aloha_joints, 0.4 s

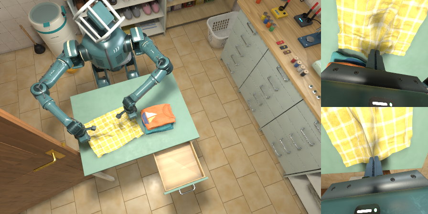R joints 100 41 -107 77 -78 79 -69, 552 -250 878, 0 6 -100, 97 22 2, 2. L joints 106 20 -113 90 -73 67 -12, 485 42 879, 3 -10 -99, -97 -22 -1, 3. Torso joints 316. Base. Camera 1015 108 2184, -39 10 -92, 26 97 0
[1.855, 0.346, -1.972, 1.574, -1.277, 1.173, -0.218, 0.02, 1.738, 0.707, -1.862, 1.344, -1.353, 1.384, -1.197, 0.02, 0.316, 0.000, 0.000, 0.000]

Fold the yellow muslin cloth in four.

[1.904, 0.382, -1.921, 1.580, -1.251, 1.212, -0.285, 0.01, 1.789, 0.747, -1.821, 1.369, -1.315, 1.425, -1.166, 0.00, 0.316, 0.000, 0.000, 0.000]
